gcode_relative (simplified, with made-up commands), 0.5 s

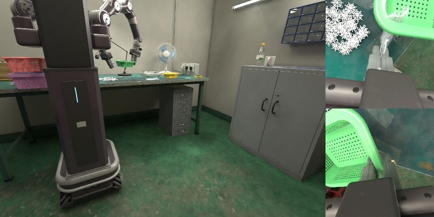R 323 -473 908, -8 27 -96, 34 -90 -28, 17. L 296 -269 882, 21 -40 -89, -89 -45 -1, 4. Base. Camera -1108 -65 963, 84 -43 -32, -45 -89 2

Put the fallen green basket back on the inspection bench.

T1 G91 G1 X1.4 Y-8.1 Z0.2 A0.0 B0.0 C0.0 S8.9
T2 G91 G1 X0.0 Y0.0 Z0.0 A0.0 B0.0 C0.0 S0.9
